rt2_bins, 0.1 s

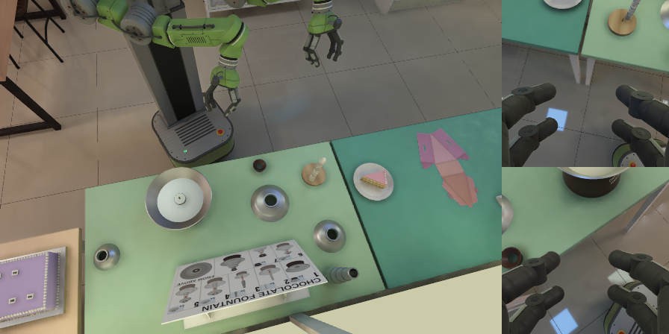R 479 -10 1007, 30 -44 -85, -82 -58 1, 43, tips 18 -30 147, 18 29 147, -18 29 147, -18 -29 147. L 539 382 1082, 49 -9 -87, -17 -99 0, 53, tips 18 35 147, 18 -34 147, -18 -34 147, -18 34 146. Base. Camera 1008 -254 1820, -32 24 -92, 55 84 3

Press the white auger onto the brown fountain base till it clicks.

0 130 137 129 125 124 143 167 128 128 128 128 128 128 128 128 128 128 128 128 128 128 128 128 128 128 147 128 128 128 128 128 128 128 128 128 128 128 128 128 128 128
